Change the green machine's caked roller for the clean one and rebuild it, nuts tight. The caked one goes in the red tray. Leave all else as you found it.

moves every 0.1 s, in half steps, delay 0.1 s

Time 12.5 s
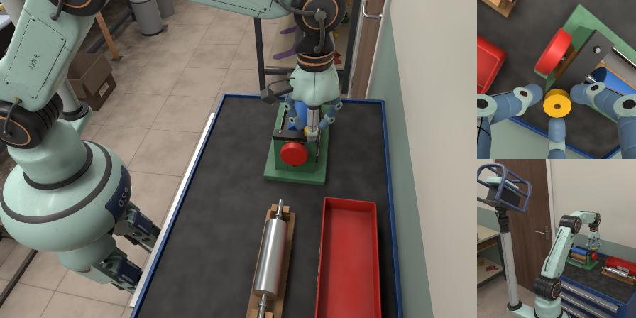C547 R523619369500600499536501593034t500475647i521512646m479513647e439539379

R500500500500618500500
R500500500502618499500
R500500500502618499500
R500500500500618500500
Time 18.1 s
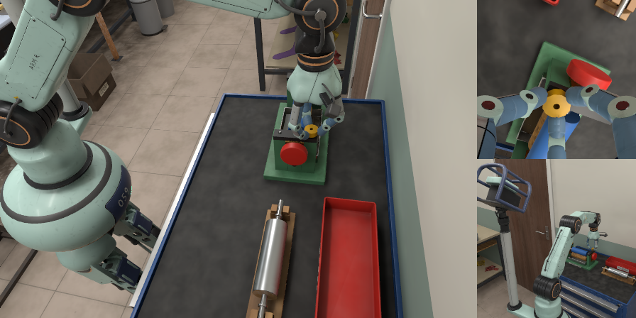C547 R523619369500600500405500533022t500481647i516509646m484510647e439539379

Rt500508497i491493496m509493496
hold
Ri491494495
hold
R500500497
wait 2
R499498498500502500500t500505498i495497498m505496498
R499498498500510500500t500499500i500500501m501500500
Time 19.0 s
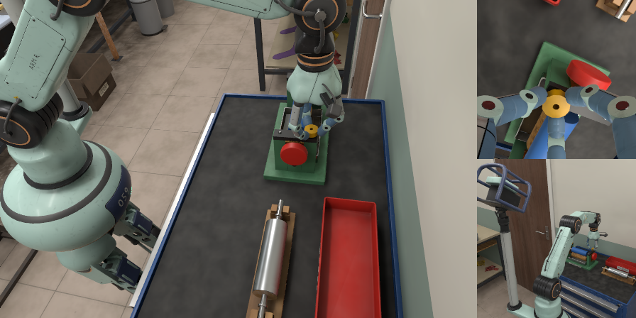C547 R523619369500600500405500532023t500481647i516509646m483510647e439539379

R499500498500552500500t500498500i502501500m498501500
R499500498500596500500t500496500i504502500m496502500
R502500499500612500500t500495499i505503499m495502499
R502500499500618500500i503502500
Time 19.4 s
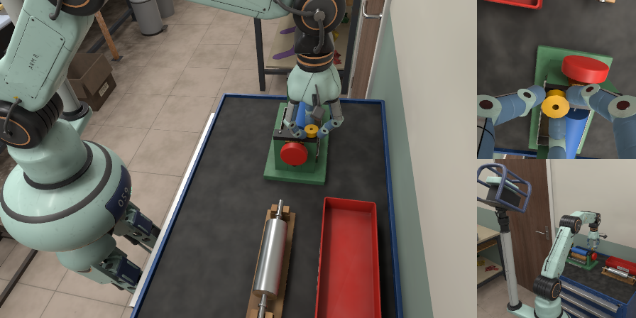C547 R523619369501600500431500573029t500478647i519510646m480512647e439539378

R500500500500620500500i502502500m498501499
R498500501500618500500m500500499
R500500500501620502500m501500500
R500500500501618502500t500501500
